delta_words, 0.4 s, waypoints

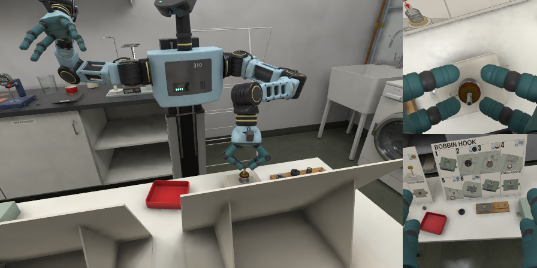R -398 41 626, 22 51 -83, -97 14 -18, 112, tips 19 -66 131, 19 66 131, -19 66 131, -19 -66 131. L 115 389 509, -3 93 -36, -100 0 9, 17, tips 19 17 110, 19 -17 109, -19 -17 109, -19 17 109. Base. Camera 485, -2 46 89, 100 4 0

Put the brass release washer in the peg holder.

R right 0 L down 27 away 1 tipaway 0 close 1i500500500m500500500r500500500 B500500500
